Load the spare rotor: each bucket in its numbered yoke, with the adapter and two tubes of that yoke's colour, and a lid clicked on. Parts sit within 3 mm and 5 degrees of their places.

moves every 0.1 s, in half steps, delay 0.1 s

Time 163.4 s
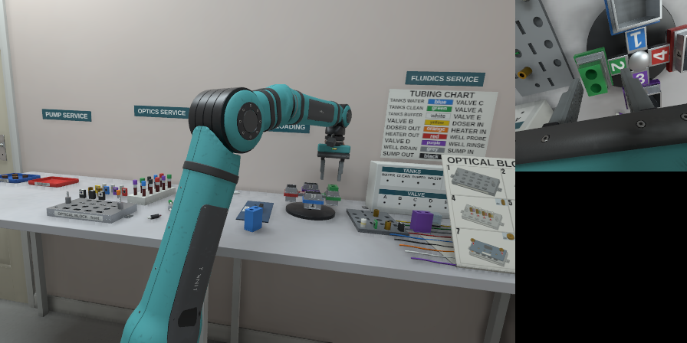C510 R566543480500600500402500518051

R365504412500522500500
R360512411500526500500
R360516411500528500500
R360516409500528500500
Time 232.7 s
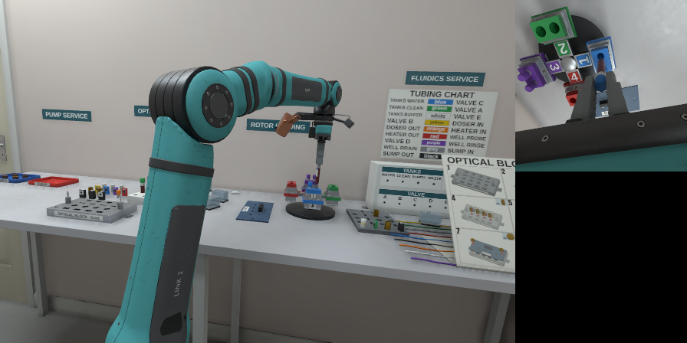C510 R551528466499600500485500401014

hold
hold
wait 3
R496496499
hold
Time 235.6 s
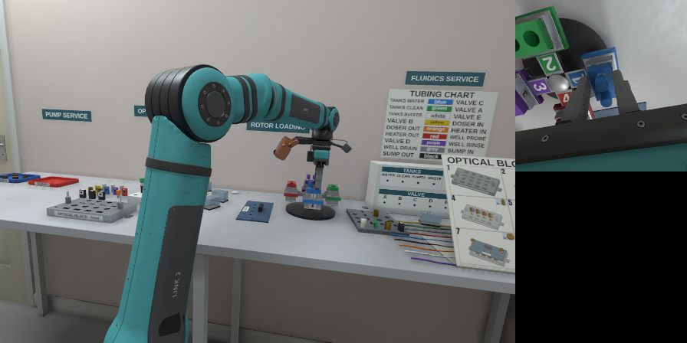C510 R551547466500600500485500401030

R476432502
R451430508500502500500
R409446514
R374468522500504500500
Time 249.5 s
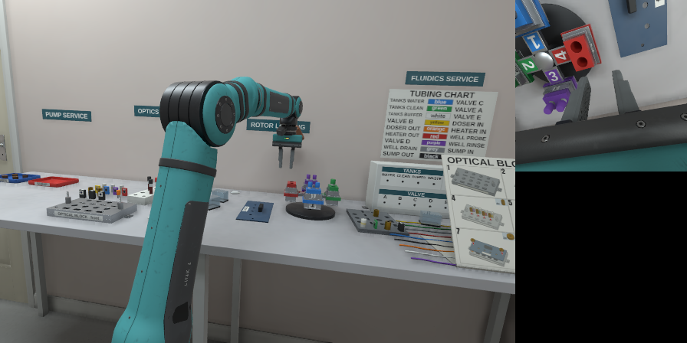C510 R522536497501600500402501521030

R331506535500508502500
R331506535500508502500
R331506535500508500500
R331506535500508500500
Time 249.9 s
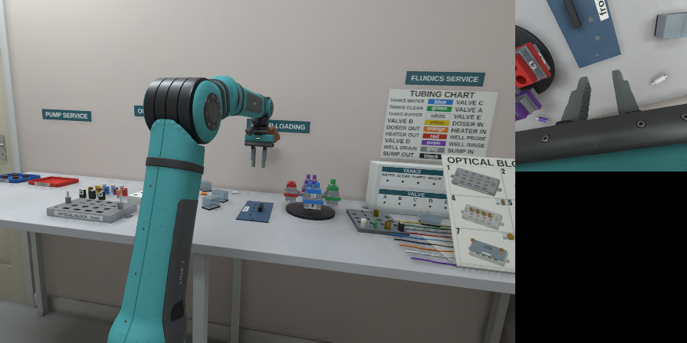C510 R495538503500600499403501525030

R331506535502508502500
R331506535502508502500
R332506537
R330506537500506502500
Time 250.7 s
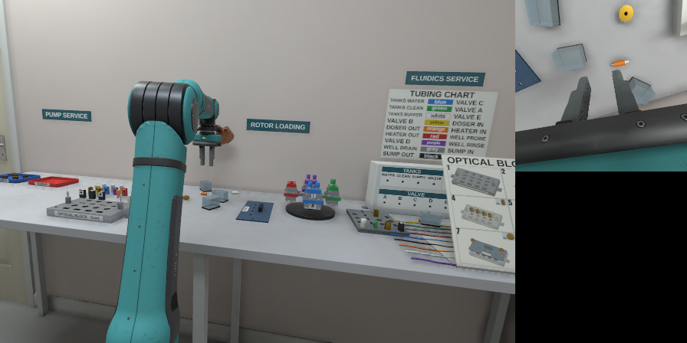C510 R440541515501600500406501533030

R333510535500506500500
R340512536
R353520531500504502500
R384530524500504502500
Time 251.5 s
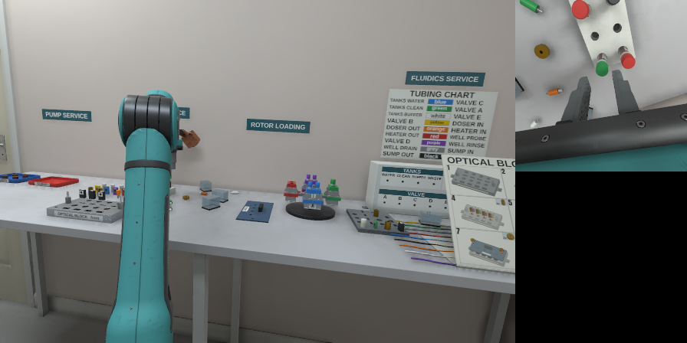C510 R400548524501600500407501538030

hold
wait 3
R504496499
hold
R506498499
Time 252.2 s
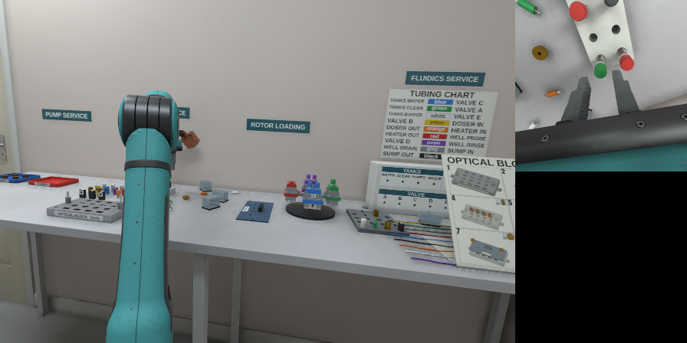C510 R400549524500600500407501538030

R504498497
hold
hold
R500526498
R500550498
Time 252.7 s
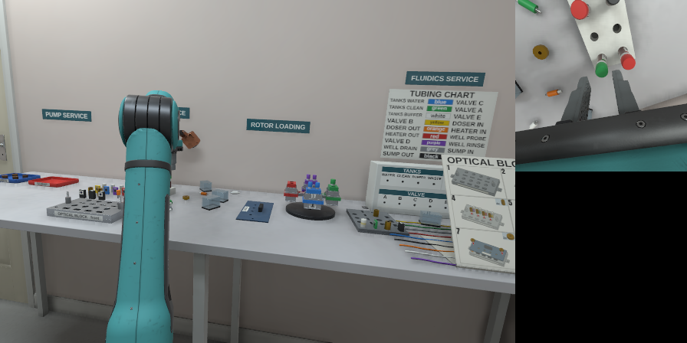C510 R401549524500600500407500538030

R500558498
R502546498
hold
R502510498
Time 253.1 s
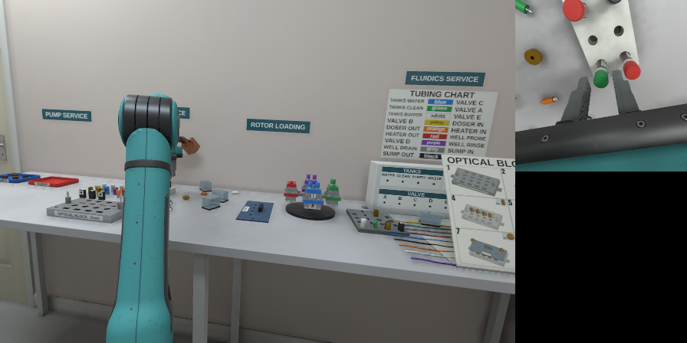C510 R400557524500600500407501538030

hold
hold
hold
R502496498500500500485
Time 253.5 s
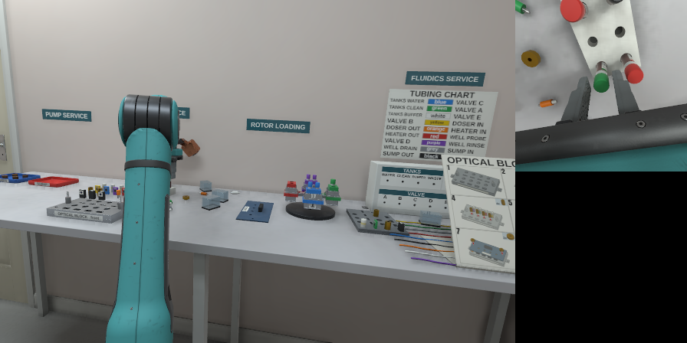C510 R401558524500600500407501538030

hold
hold
hold
R500494498
R500470498
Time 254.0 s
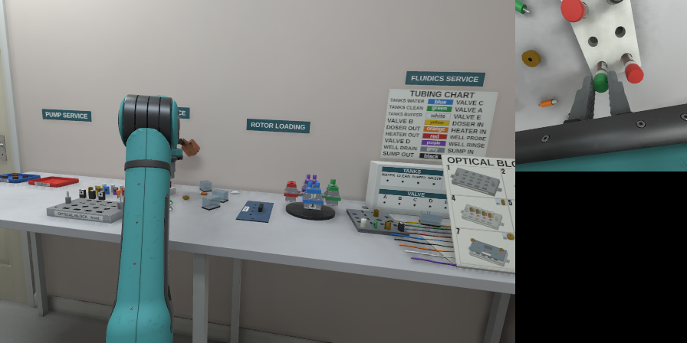C510 R401558524501600500407501538018

R500442498
R502400498
R506374497
R523372492
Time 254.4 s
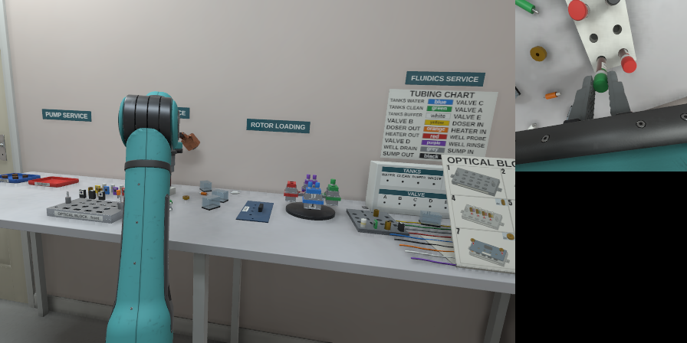C510 R400548524501600500407501538018

R548390486500498500500
R591420473
R630446463500496500500
R659468457500496500500
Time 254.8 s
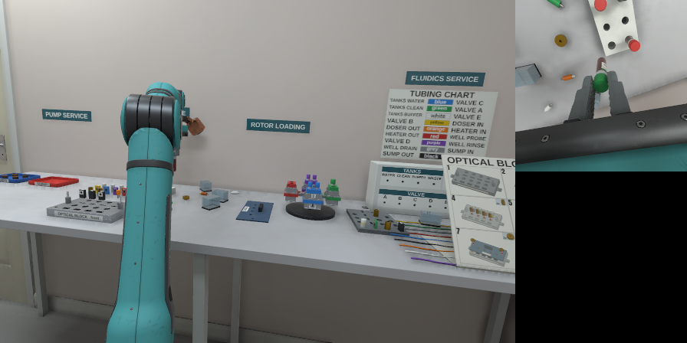C510 R409532522501600500407501537018

R671482455500494500500
R673486454500494500500
R673488452500492500500
R671488453500492500500
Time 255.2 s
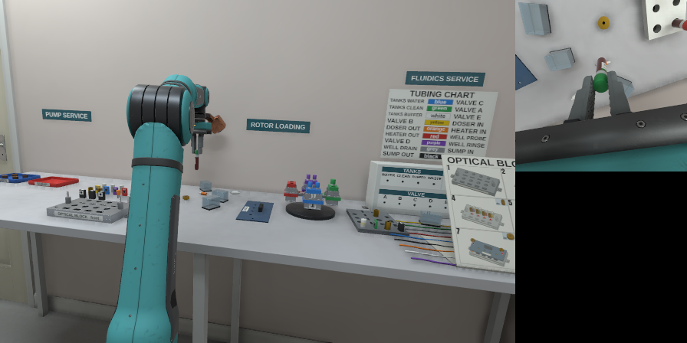C510 R436528515500600500406500534018

R672486450500492498500
R673488452500492498500
R673486452500492498500
R671488453500492498500
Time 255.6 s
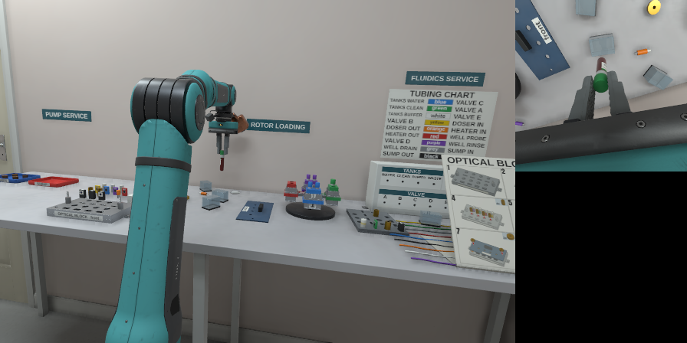C510 R464527507500600500404500530018

R671486453502492498500
R671486453502492498500
R673486452500492498500
R673488452500492498500
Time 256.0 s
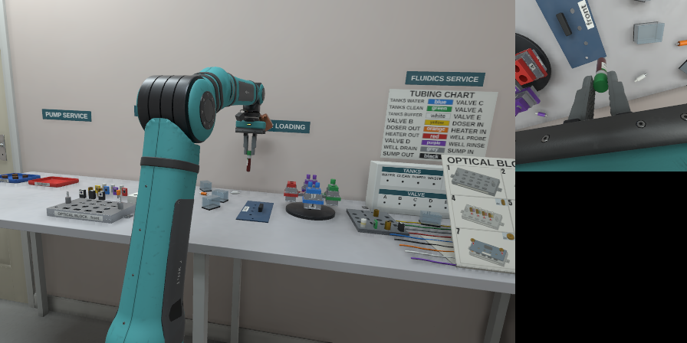C510 R492525500500600500403500525018

R673490454500492498500
R671488453500492498500
R671486453500492498500
R671486453500494498500
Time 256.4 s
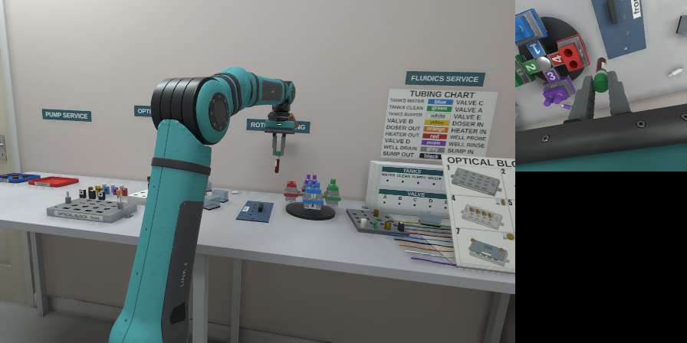C510 R520523493500600500402500521018

R671488453500494498500
R673490452500494498500
R669490453500494498500
R653502457
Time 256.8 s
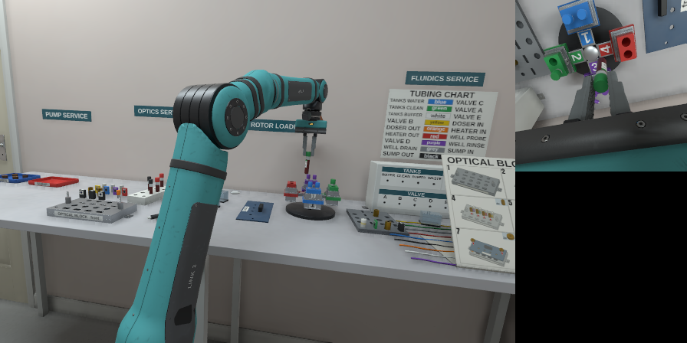C510 R548522485500600500402500517018

R630516463500496498500
R589536474
R550546484
R519538493
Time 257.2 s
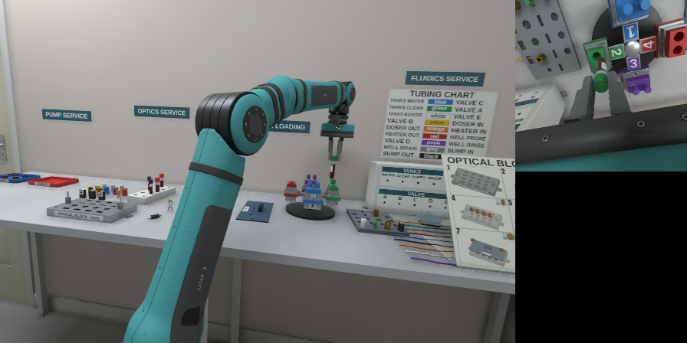C510 R567524480500600500401500516018

R504522497
hold
hold
hold
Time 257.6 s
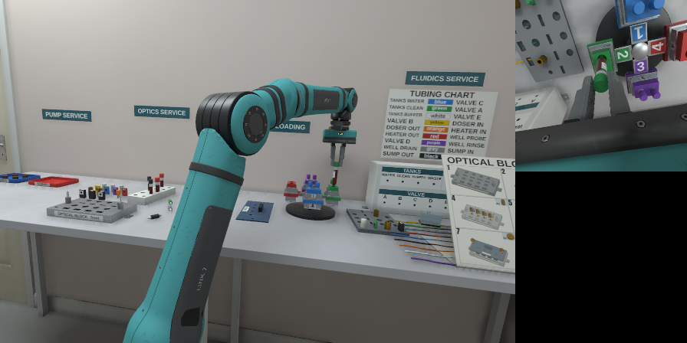C510 R570529480501600500401501515018

hold
hold
hold
R495496497
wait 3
R498498498
hold
R498500498
R500512498
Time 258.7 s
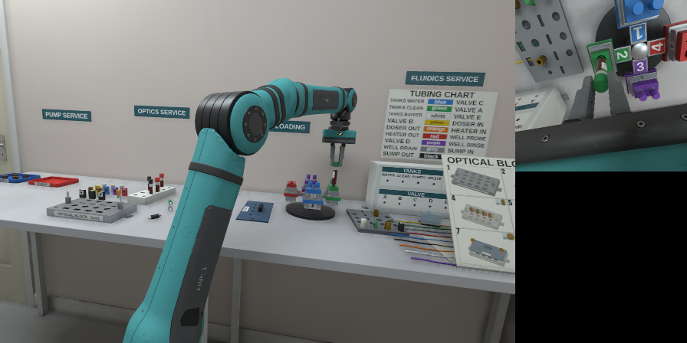C510 R569529480501600500401501515018

R500526498
R499544496
R497556496
R497564496
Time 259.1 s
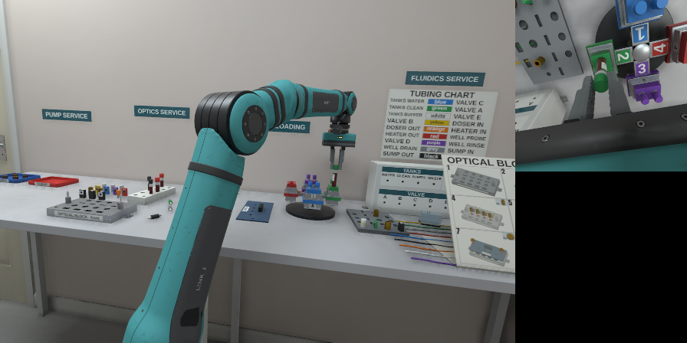C510 R570533480501600500401501515018

R498564498
R498554498
R498540498
R497522496
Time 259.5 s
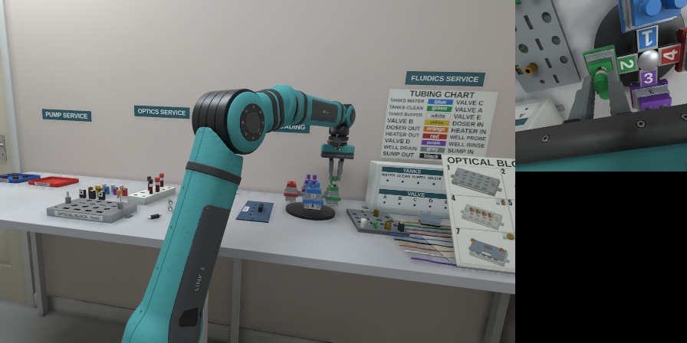C510 R569544480501600500401501515018

hold
hold
hold
hold
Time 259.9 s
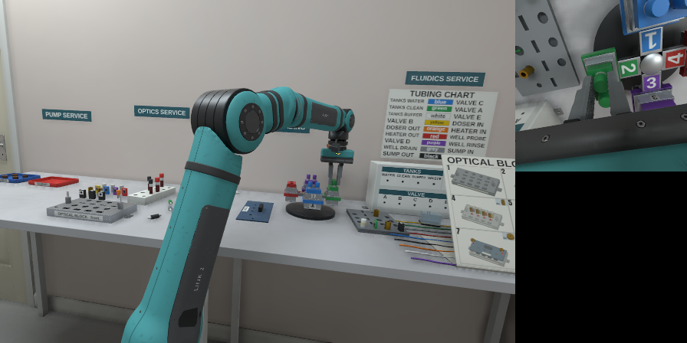C510 R569547480501600500401501515018

R500498498500500500512
hold
hold
hold
R497492496
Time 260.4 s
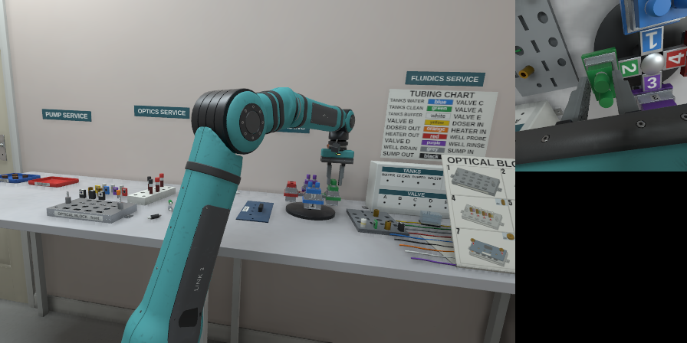C510 R570547480501600500401501515030

R497470496
R494446499
R474430502
R444430507500502500500
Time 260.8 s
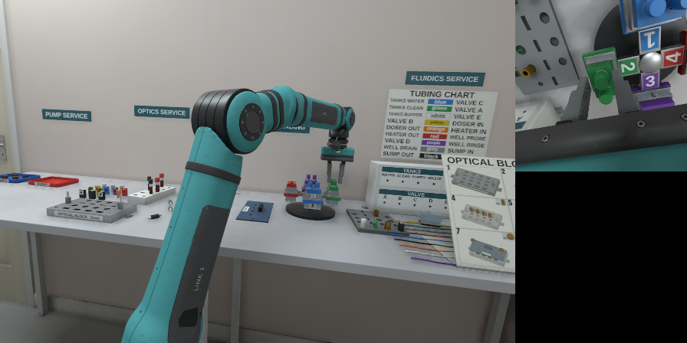C510 R569544480501600500401501515030

R403448511
R365468515500504500500
R341490519500504500500
R331498521500506500500
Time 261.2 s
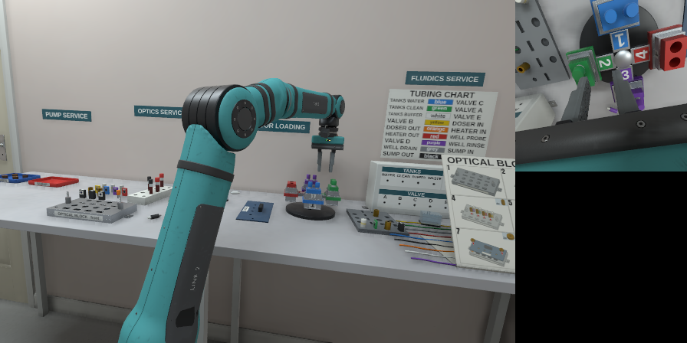C510 R557535481501600500401501516030

R329506523500506500500
R328506523500506502500
R327506521500506502500
R327506521500508502500
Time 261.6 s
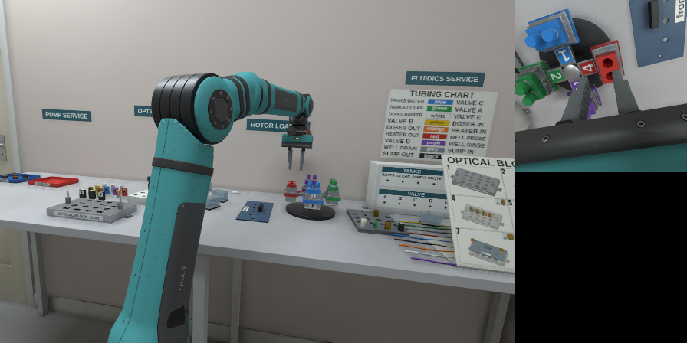C510 R530536485501600500402501519030

R327506521502508502500
R326508524502508502500
R326506524502508502500
R325508522500508502500
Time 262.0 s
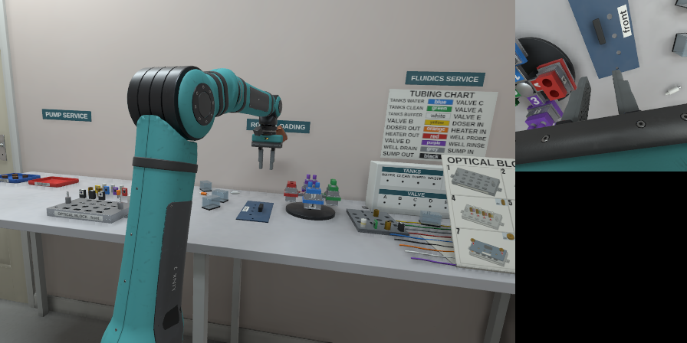C510 R502537489501600500403501524030

R328508523500508502500
R328508523500508502500
R326506524500508502500
R326506524500508502500
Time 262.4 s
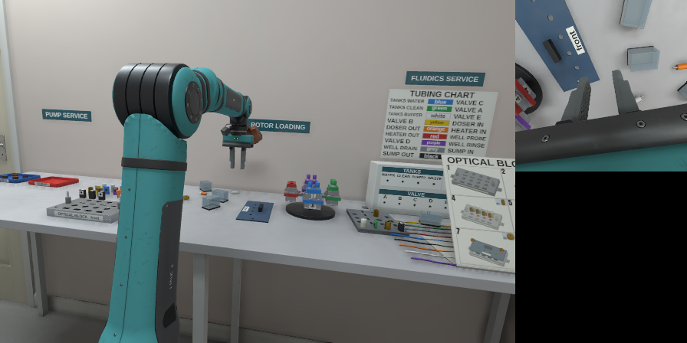C510 R474539493501600500404501528030

R326506524500508502500
R328508523500508502500
R326508524500506502500
R326508524500506502500
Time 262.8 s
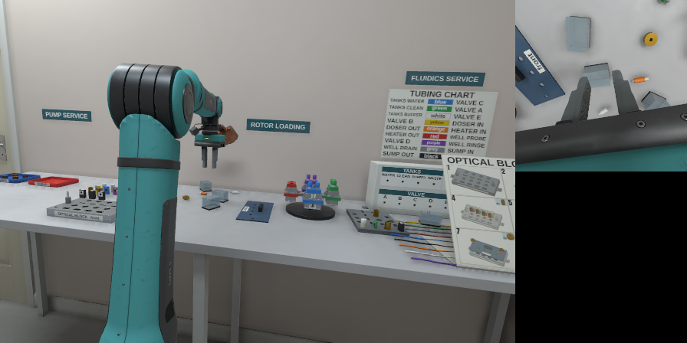C510 R446540497501600500405501532030

R326508524500506502500
R328508523500506502500
R333514522
R348518522500504502500
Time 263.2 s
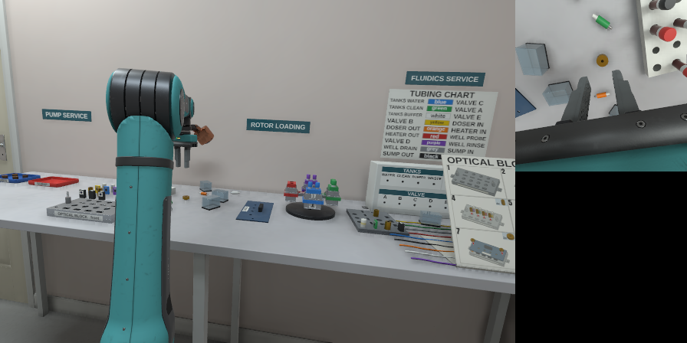C510 R418542501501600500406501535030

R381530517
R417536511
R456530505500502502500
hold
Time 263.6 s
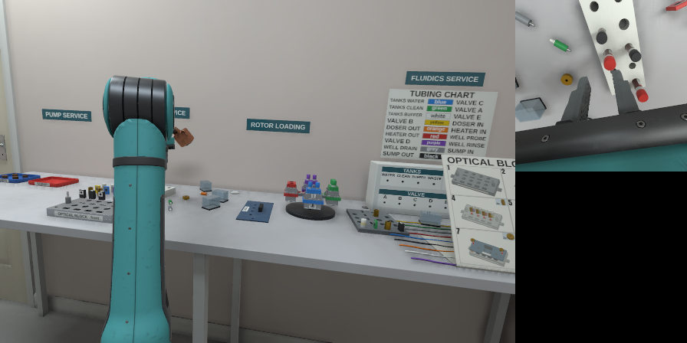C510 R397546504501600500407501537030

hold
hold
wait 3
R504498499
hold
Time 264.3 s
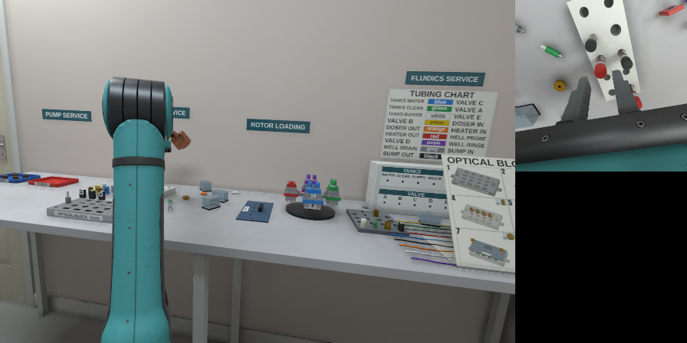C510 R394549505500600500407500538030

hold
hold
hold
R502526498
R502550498
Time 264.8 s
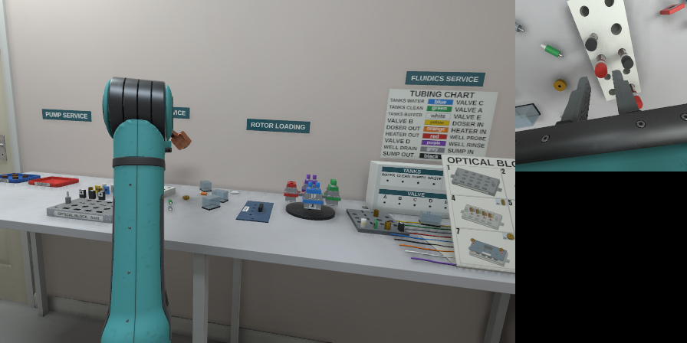C510 R395549505500600500407500538030

R502558498
R502546498
R502524498
hold
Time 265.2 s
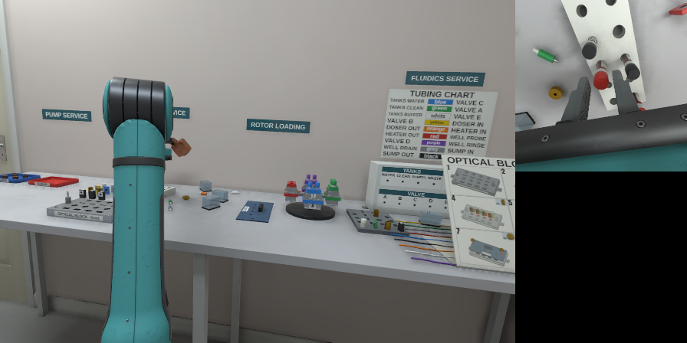C510 R395557505500600500407500538030

hold
hold
hold
R502498498500500500485
hold
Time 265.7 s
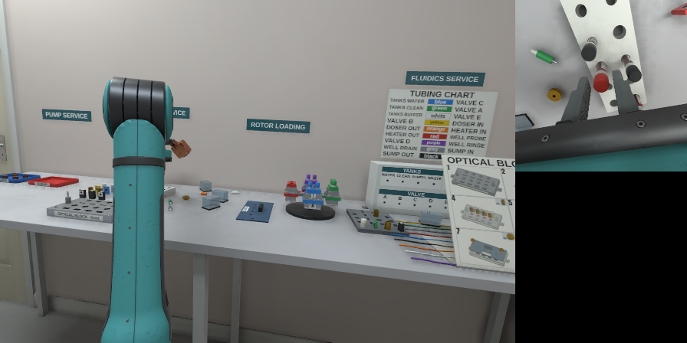C510 R395558505500600500407500538030

hold
hold
R500484498
R500460498
R500424498
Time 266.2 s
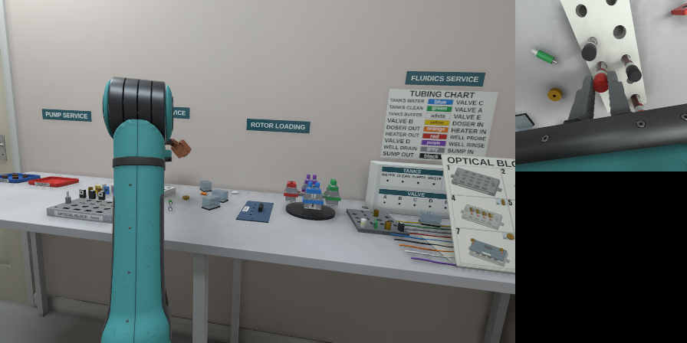C510 R395557505500600500407500538018

R502388500
R512374498
R528378496500498500500
R562402492
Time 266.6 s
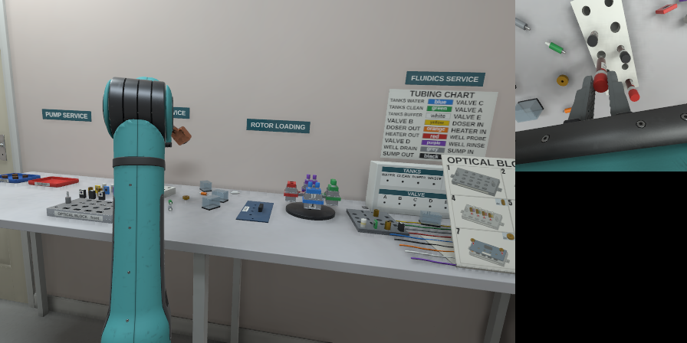C510 R395541505500600500407500538018

R601430488500496500500
R637454484500494500500
R659472483500492500500
R667480482500492500500
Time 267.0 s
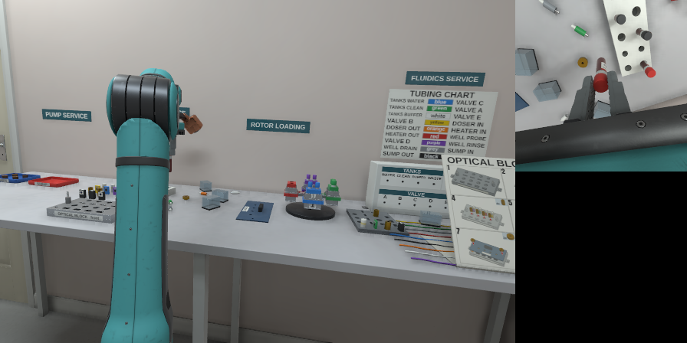C510 R411530503500600500406500535018

R671484481500492500500
R671486481500492498500
R671486481500490498500
R671484481502490498500
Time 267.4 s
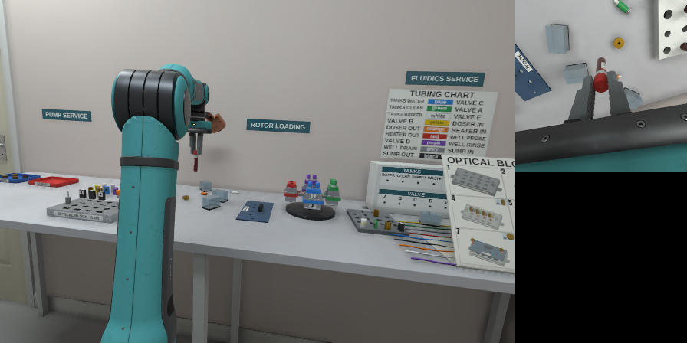C510 R435528501499600500405499531018

R671484481502490498500
R671486481500490498500
R669486483500490498500
R669486483500490498500
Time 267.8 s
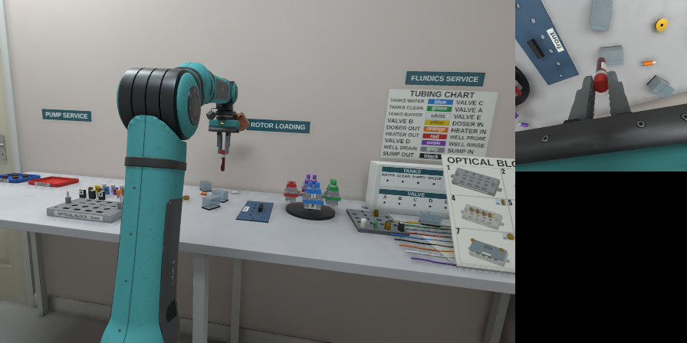C510 R466525498500600500403500525018

R669486481500490498500
R669486481500490498500
R671486481500492498500
R669486483500492500500
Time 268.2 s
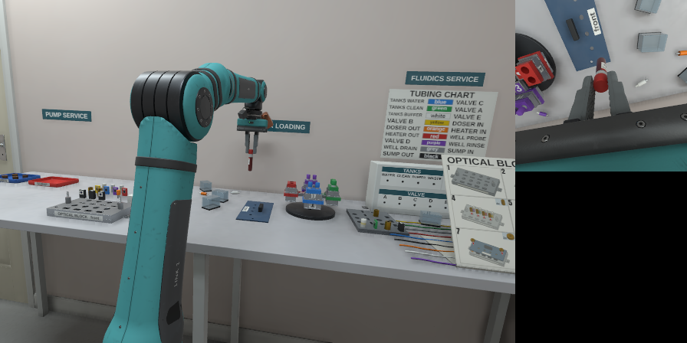C510 R494523495500600500402500520018

R669486481500492500500
R659494483
R641510484500494498500
R605526487
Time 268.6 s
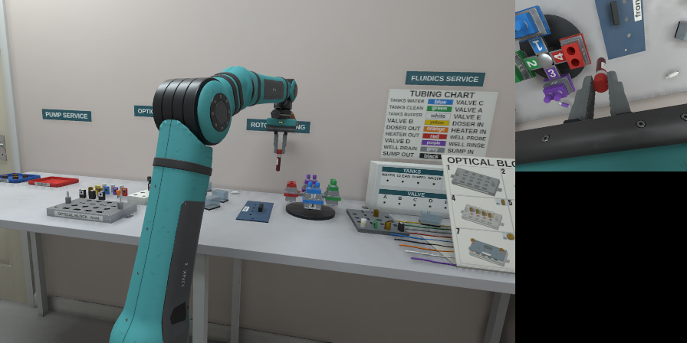C510 R518522493499600500401499516018

R564544492
R528544496
R508530497
hold
